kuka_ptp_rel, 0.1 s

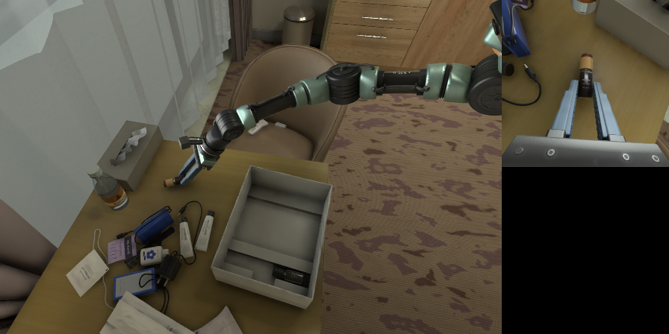R joints 84 73 -89 50 67 -42 -171, 465 -571 34, 46 -43 -78, -62 -78 7, 22. Torso joints 496. Camera 726 -122 740, -47 -35 -81, -59 81 -2

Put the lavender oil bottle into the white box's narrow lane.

PTP_REL {A1 1.04, A2 1.57, A3 0.50, A4 3.21, A5 -0.47, A6 -2.59, A7 2.56}
GRIP(0.0)
